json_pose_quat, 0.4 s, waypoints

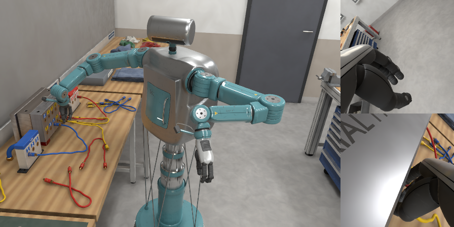R 448 -462 80, 15 7 -99, -69 -71 -16, 10, tips 14 32 124, 22 57 126, 1 57 125. L 273 503 236, 0 0 -100, -34 -94 0, 28, tips 15 -25 124, 21 -68 125, 4 -68 125. Base. Camera 903 1102 919, -55 -70 -45, -80 60 4
{"right": {"position": [0.448, -0.462, 0.080], "rotation": [0.062, -0.922, 0.378, -0.055], "gripper": 0.010, "thumb": [0.014, 0.032, 0.124], "index": [0.022, 0.057, 0.126], "middle": [0.001, 0.057, 0.125]}, "left": {"position": [0.273, 0.503, 0.236], "rotation": [0.001, 0.985, -0.173, 0.002], "gripper": 0.028, "thumb": [0.015, -0.025, 0.124], "index": [0.021, -0.068, 0.125], "middle": [0.004, -0.068, 0.125]}, "base": [0.000, 0.000, 0.000]}

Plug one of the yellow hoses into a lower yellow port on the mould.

{"right": {"position": [0.463, -0.474, 0.082], "rotation": [0.060, -0.917, 0.389, -0.061], "gripper": 0.000, "thumb": [0.020, 0.072, 0.104], "index": [0.019, 0.030, 0.111], "middle": [0.005, 0.042, 0.117]}, "left": {"position": [0.273, 0.504, 0.236], "index": [0.021, -0.067, 0.126]}}
